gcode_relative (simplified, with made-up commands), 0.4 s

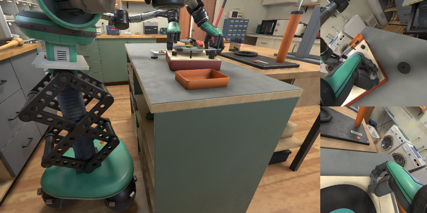R 620 -271 929, 0 1 -100, 55 -84 -1, 22, tips 15 28 125, 24 65 126, 6 66 125, -10 40 66, -21 39 59. L 535 -21 929, 0 0 -100, 49 87 0, 19, tips 14 -29 124, 24 -62 126, 6 -64 126, -10 -40 65, -21 -39 59. Base. Camera 18 -861 1057, 42 78 -47, 88 -47 1

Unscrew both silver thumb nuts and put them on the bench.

T1 G91 G1 X-2.0 Y-0.4 Z-1.3 A0.1 B0.1 C38.0 S0.8
T1 M100 (thumb) 3.1 26.4 -10.9
T1 M100 (index) -1.3 -11.2 -4.1
T1 M100 (middle) -1.0 -12.4 -6.1
T1 M100 (ring) 0.1 0.0 -4.6
T1 M100 (little) 1.1 -0.7 -2.5
T2 G91 G1 X0.0 Y-0.5 Z-1.0 A0.6 B-0.6 C37.8 S2.0
T2 M100 (thumb) 1.8 -10.6 -4.9
T2 M100 (index) -1.0 5.6 -1.9
T2 M100 (middle) -1.0 6.5 -3.1
T2 M100 (ring) 0.0 -0.1 -2.2
T2 M100 (little) 0.2 -0.3 -1.5
